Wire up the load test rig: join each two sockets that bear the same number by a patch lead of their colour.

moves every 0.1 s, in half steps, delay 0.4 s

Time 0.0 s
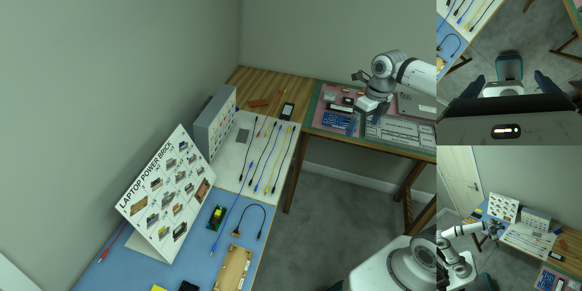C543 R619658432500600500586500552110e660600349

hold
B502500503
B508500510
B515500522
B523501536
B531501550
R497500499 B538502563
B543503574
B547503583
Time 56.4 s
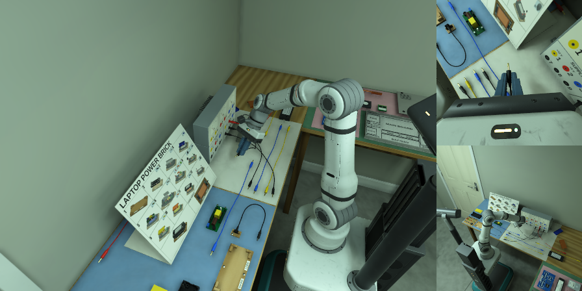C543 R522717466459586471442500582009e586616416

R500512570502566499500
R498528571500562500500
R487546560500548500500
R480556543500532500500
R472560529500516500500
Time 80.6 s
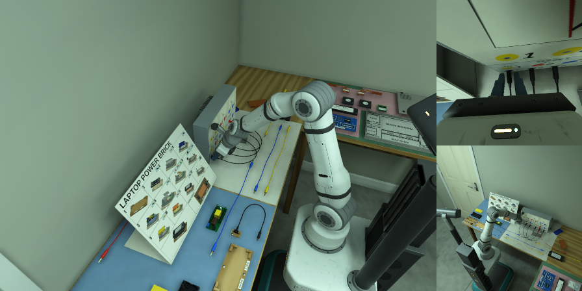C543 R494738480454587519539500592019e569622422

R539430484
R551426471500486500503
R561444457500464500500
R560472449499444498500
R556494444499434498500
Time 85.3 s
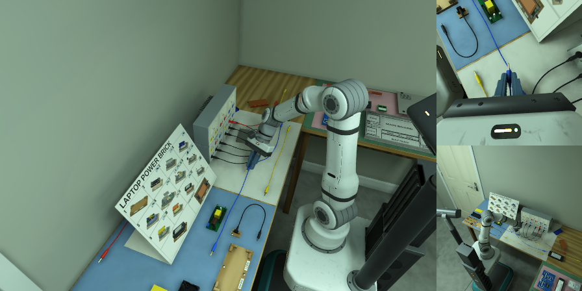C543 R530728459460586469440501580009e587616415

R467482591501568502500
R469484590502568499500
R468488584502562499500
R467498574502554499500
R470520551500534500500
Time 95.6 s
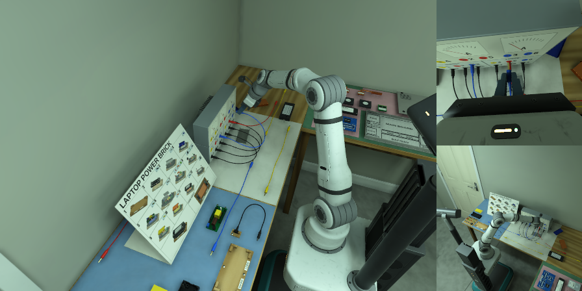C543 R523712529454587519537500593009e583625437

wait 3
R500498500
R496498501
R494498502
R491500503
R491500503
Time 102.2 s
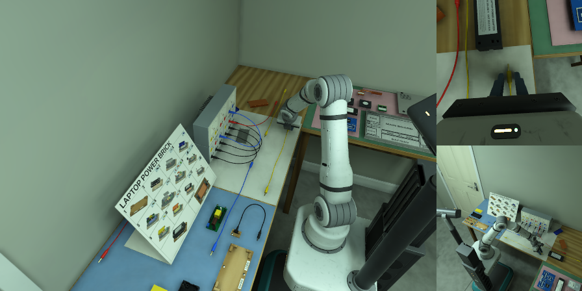C543 R590744537519587546593500462022e591628445

hold
R502500499
R502484499
R499464498498498501500
R495438493500496500500
R488420485500492500500
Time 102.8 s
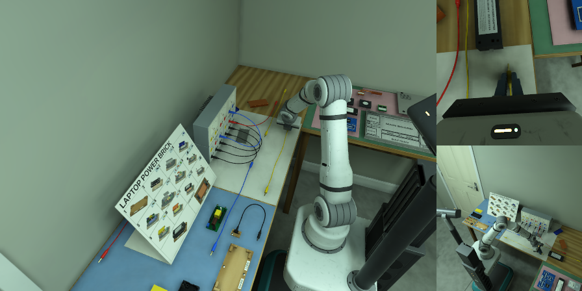C543 R590744537519586547593500462009e591628445

R468412465500480500500
R451414445500468500500
R441418430500460500500
R434420424498456501500
R429426421498454501500
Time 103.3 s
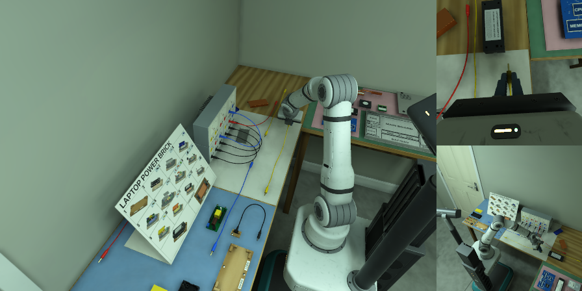C543 R588730535517586547594500467009e592621432

R425434421498452501500
R418446419498448501500
R407458419498444501500
R399478419498442501500
R394496423498442501500
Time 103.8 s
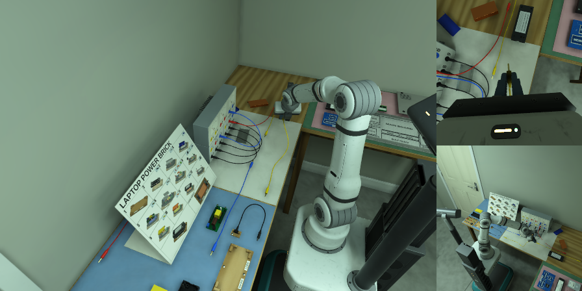C543 R574710518500586551600500501009e595614410

R391508427498440501500
R389512427500440500500
R390514425498440501500
R393516426498442501500
R399522437498446501500
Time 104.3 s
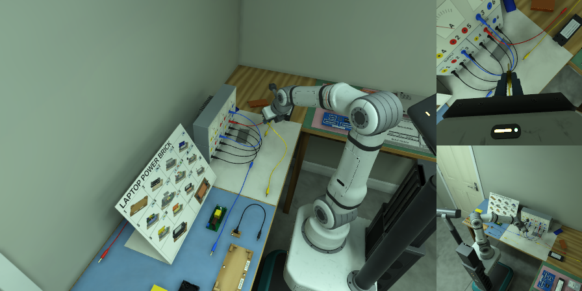C543 R549701496476587544587499548009e599612394

R407530448498454501500
R424544472498470501500
R442556493501484502500
R456564507
R464566513
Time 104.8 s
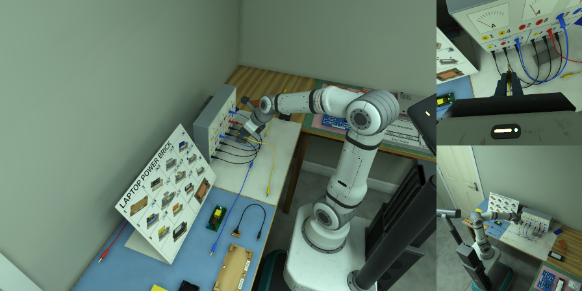C543 R519706476457587524548499588009e595613398

R467562514
R471556513
R476538511
R481518507
R491504503
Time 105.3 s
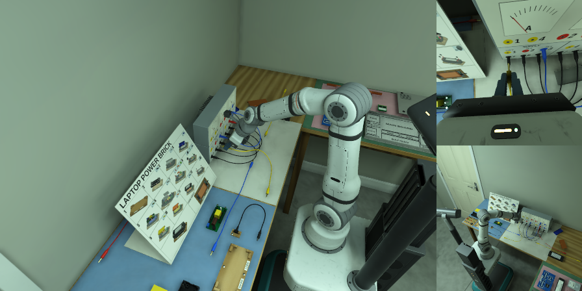C543 R506720475454587519538499593009e585615408

hold
R500500500
hold
hold
hold
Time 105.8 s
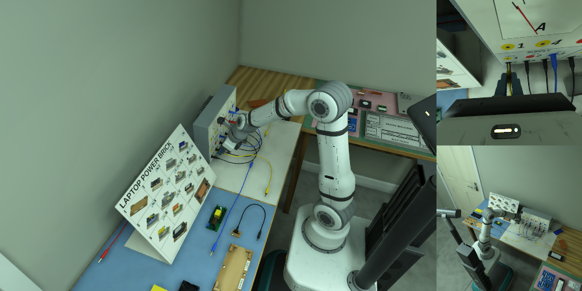C543 R500728477454587520538499592009e578618415

hold
hold
hold
R498498501500498500500
R494496502500496500500
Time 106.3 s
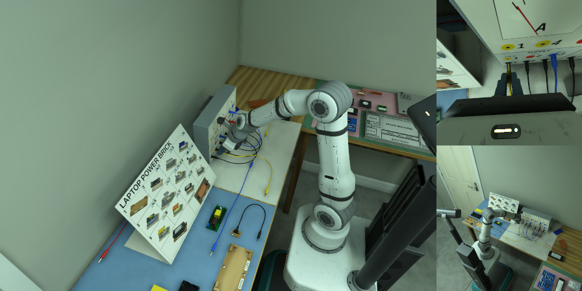C543 R500728477454587520538499592009e578618415

R491496503498496501500
R489498504
R491500503
R491500503
R489500504
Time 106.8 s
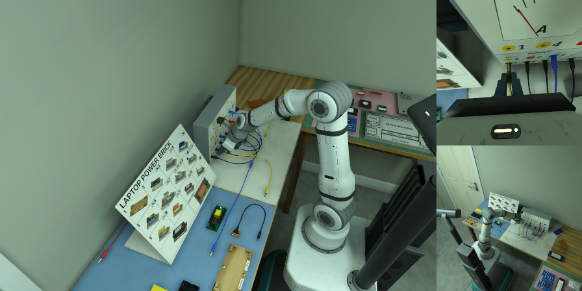C543 R500728478454587519536499593009e577618415

R489500506
R492500503
R494500502
hold
hold
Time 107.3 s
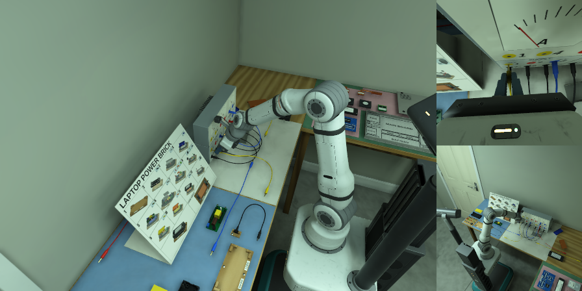C543 R497728479453587518536500593009e576619416

R487500505
R479500507
R476500511
R474500511
hold
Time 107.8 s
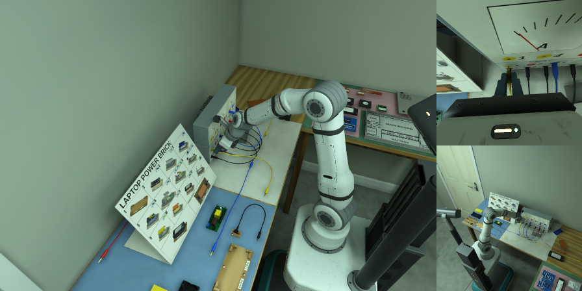C543 R496728479454587518536500593009e575619417

R483500506501500504500
R491500503
R496500501
hold
R498498501
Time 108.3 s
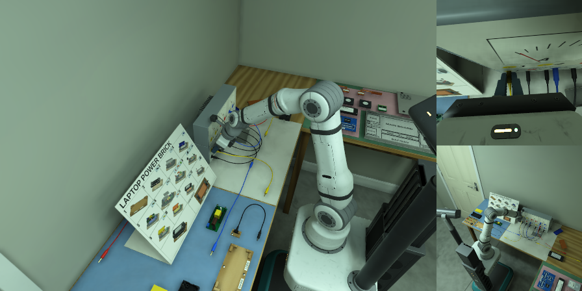C543 R494728480455588517536500593009e573620418

hold
hold
R498498501501500502510
hold
hold
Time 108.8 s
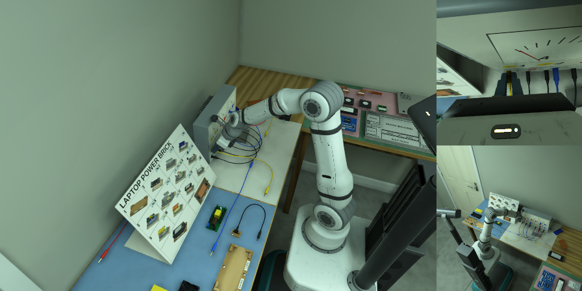C543 R494728480454587517536500593009e574620418

hold
R504492499
R511478496
R526454491
R541428483
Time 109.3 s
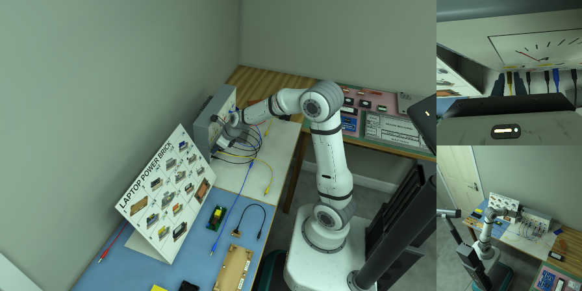C543 R494728480453587518536500593019e574620418

R554416474500492500503
R567424461499478498500
R573456450499460498500
R574498439500442500500
R572526434498432501500
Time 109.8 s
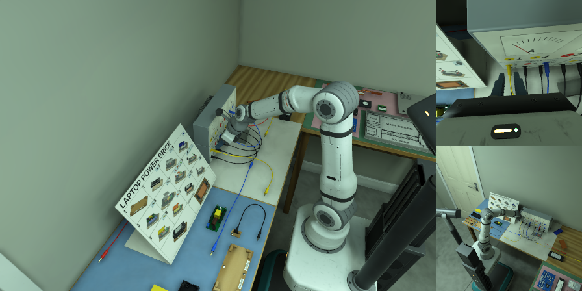C543 R500716477453586517535500594019e581616412

R571536432498428501500
R571536432500428500500
R574536433499428498500
R574536433499428498500
R576536434499428498500
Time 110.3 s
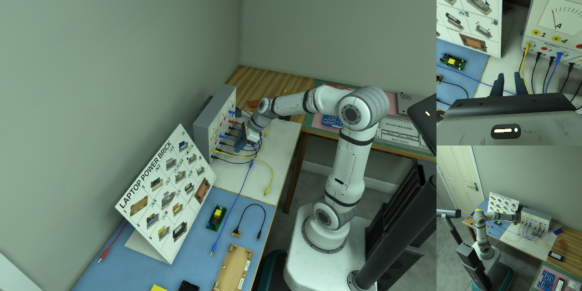C543 R519711463450586495490500600022e594613400

R574536435500428500500
R571538438500432500500
R558546449497444499500
R539556467499464498500
R520558484499480498500
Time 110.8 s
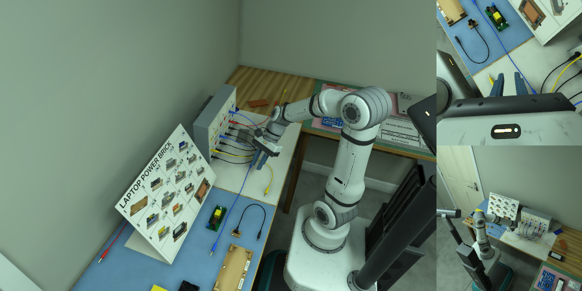C543 R539721445463587466432500573022e595613400

R508550493
R504534499500498500500
hold
R500502500
hold
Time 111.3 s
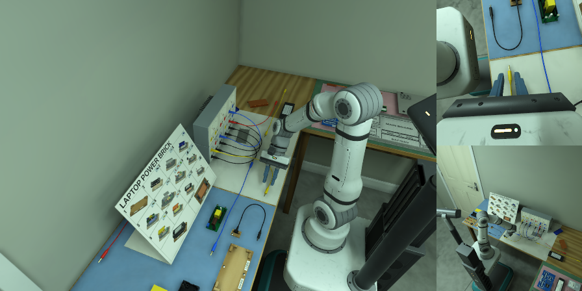C543 R550734436478586454410500543022e592614406

hold
hold
R497512497
R492524495
R492532496502502499500
R497530497
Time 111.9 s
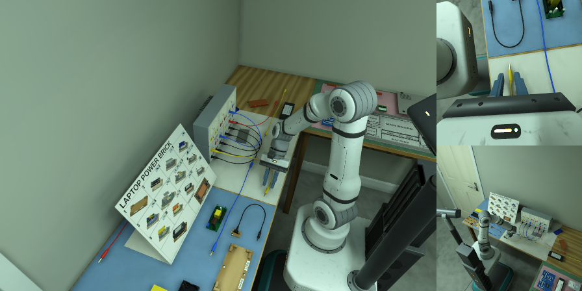C543 R550737436478586454410500543022e591614410

R499522498
R500512500500500500477
hold
R500504500
hold
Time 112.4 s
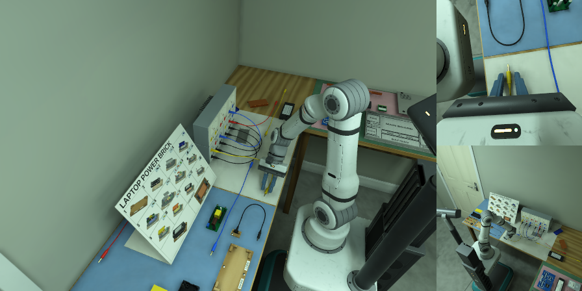C543 R549744435478587455410500544022e587616415

hold
hold
R502502499
R502486499
R502466499
